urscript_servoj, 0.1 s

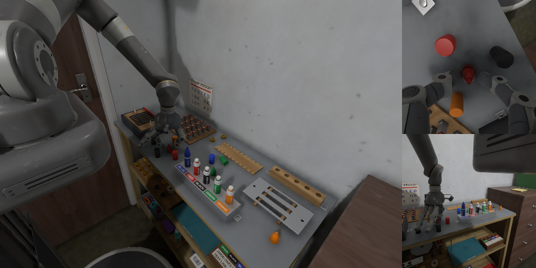R joints -62 68 -42 114 -84 -48 16, 464 199 37, -4 3 -100, -74 67 5, 28, tips 0 -27 176, 30 124 157, 0 25 178, -30 122 160. Torso joints 913. Base. Camera 80 -430 584, 57 61 -55, 74 -67 2
servoj([-1.0869, 1.1803, -0.7326, 1.9864, -1.4660, -0.8360, 0.2849])
rq_move(208)
set_thumb([0.000, -0.027, 0.176])
set_index([0.030, 0.124, 0.157])
set_middle([0.000, 0.025, 0.178])
set_ring([-0.030, 0.122, 0.160])
set_torso([0.913])
set_base([0.000, 0.000, 0.0000])

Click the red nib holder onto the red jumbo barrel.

rq_move(223)
set_thumb([0.000, -0.022, 0.176])
set_middle([0.000, 0.020, 0.178])
set_ring([-0.030, 0.125, 0.156])
set_base([0.000, 0.000, -0.0004])
